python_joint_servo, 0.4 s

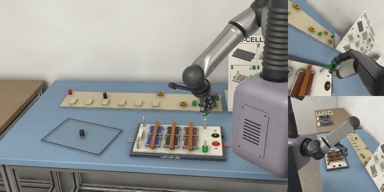R joints 125 36 44 129 86 92 -17, 384 -174 90, 1 -4 -100, 17 -98 4, 10, tips 11 27 104, 20 52 105, 5 49 105, -9 36 48. Torso joints 793. Base. Camera -297 663 694, 69 -57 -45, -65 -75 -5
arm.servo_j([2.182, 0.621, 0.764, 2.250, 1.505, 1.609, -0.302])
arm.gripper.move(0.010)
arm.move_thumb(0.011, 0.027, 0.104)
arm.move_index(0.020, 0.052, 0.105)
arm.move_middle(0.005, 0.049, 0.105)
arm.move_ring(-0.009, 0.036, 0.048)
torso.move(0.793)
base.move(0.000, 0.000, 0.000)

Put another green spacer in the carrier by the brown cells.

arm.servo_j([2.163, 0.612, 0.754, 2.255, 1.480, 1.595, -0.270])
arm.gripper.move(0.000)
arm.move_thumb(0.012, 0.035, 0.102)
arm.move_index(0.019, 0.048, 0.104)
arm.move_middle(0.005, 0.045, 0.103)
